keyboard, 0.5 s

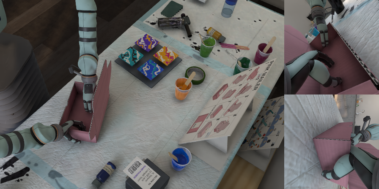R -197 1064 525, 62 77 -13, 18 2 98, 34, tips 13 16 105, 18 62 105, 3 62 105. L -180 1073 679, 0 100 -1, -7 1 100, 41, tips 13 -12 104, 18 -66 106, 3 -66 105. Base. Camera 1089, 4 82 57, 100 -5 0

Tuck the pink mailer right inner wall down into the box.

R> f3 w1 x1 L> x1 thumb 1 -1 1 middle 1 1 0
